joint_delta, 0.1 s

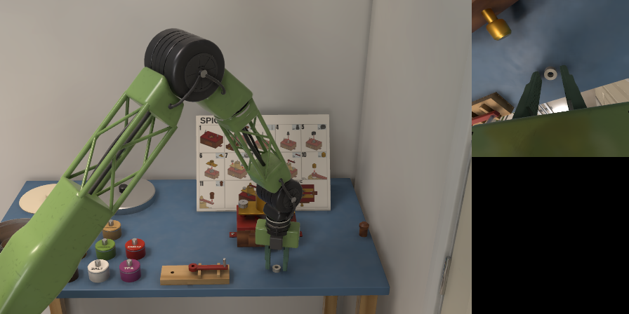R joints 15 41 110 1 29 136, 785 -197 7, 0 0 -100, 48 -88 0, 35. Torso joints 565. Base. Camera -285 -900 1002, 70 55 -46, 61 -79 -1

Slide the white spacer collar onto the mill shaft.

R500505502497491501500 B500500500
